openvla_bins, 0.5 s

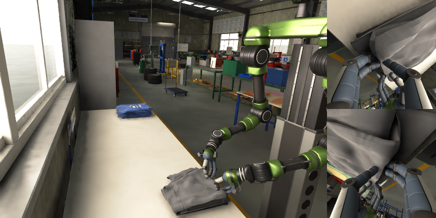R 249 368 1196, -10 96 -26, 69 25 68, 14, tips 0 -16 144, 12 16 146, -12 16 146. L 282 402 1085, -39 70 60, -90 -43 -8, 4, tips 0 10 142, 12 -12 144, -12 -10 144. Base. Camera 746, 3 -96 -28

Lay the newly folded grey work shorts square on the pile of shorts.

127 128 128 128 128 128 0 128 149 117 128 110 120 128 110 120 127 127 128 128 128 128 0 128 115 121 128 139 123 128 139 123 128 128 128
